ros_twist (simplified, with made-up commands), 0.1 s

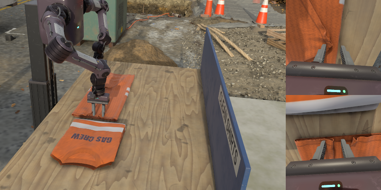R 306 -261 27, 0 0 -100, -100 1 0, 40. L 178 251 31, 0 -1 -100, -100 0 0, 38. Base. Camera 677 -1734 867, -8 90 -43, 99 12 5

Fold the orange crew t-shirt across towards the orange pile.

right_twist: {linear: {x: -0.062, y: 0.003, z: 0.023}, angular: {x: 0.00, y: 0.00, z: 0.00}}
right_gripper: {position: 0.040}
left_twist: {linear: {x: -0.062, y: 0.001, z: 0.013}, angular: {x: 0.00, y: 0.00, z: 0.00}}
left_gripper: {position: 0.038}
cmd_vel: {linear: {x: 0.000, y: 0.000}, angular: {z: 0.00}}
